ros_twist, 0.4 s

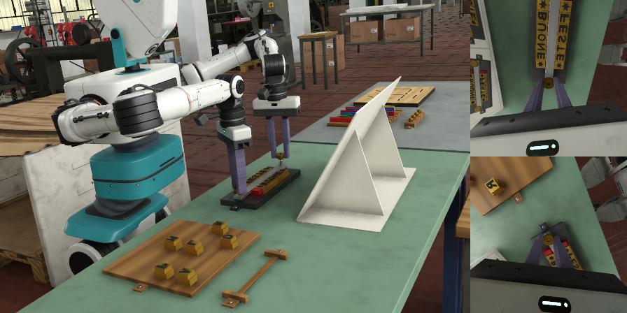R 392 -72 42, 0 -1 -100, -69 72 -1, 27. L 425 161 57, 0 0 -100, -100 -8 0, 27. Camera 908 -1158 496, -41 86 -30, 91 40 -10

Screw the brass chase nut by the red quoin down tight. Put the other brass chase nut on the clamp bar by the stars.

right_twist: {linear: {x: 0.000, y: 0.000, z: 0.000}, angular: {x: 0.00, y: 0.00, z: 0.00}}
right_gripper: {position: 0.018}
left_twist: {linear: {x: -0.001, y: 0.000, z: -0.029}, angular: {x: 0.00, y: 0.00, z: 0.00}}
left_gripper: {position: 0.018}
